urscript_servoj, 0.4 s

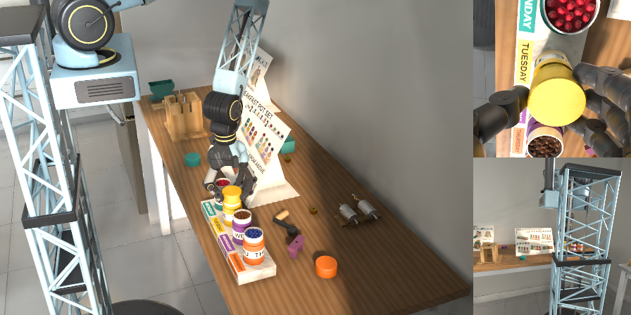R joints -14 67 -26 139 -45 -35 31, 397 -89 145, 4 1 -100, 98 20 4, 53, tips 0 -34 175, 30 29 177, 0 42 179, -30 27 176. Torso joints 875. Base. Camera 157 -1294 969, 18 85 -50, 97 -23 -3
servoj([-0.2380, 1.1724, -0.4538, 2.4309, -0.7808, -0.6165, 0.5437])
rq_move(167)
set_thumb([0.000, -0.034, 0.175])
set_index([0.030, 0.029, 0.177])
set_middle([0.000, 0.042, 0.179])
set_ring([-0.030, 0.027, 0.176])
set_torso([0.875])
set_base([0.000, 0.000, 0.0000])

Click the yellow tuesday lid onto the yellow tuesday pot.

servoj([-0.2386, 1.1818, -0.4516, 2.4256, -0.7741, -0.6200, 0.5415])
rq_move(192)
set_thumb([0.000, -0.011, 0.167])
set_index([0.030, 0.020, 0.174])
set_middle([0.000, 0.015, 0.173])
set_ring([-0.030, 0.021, 0.175])
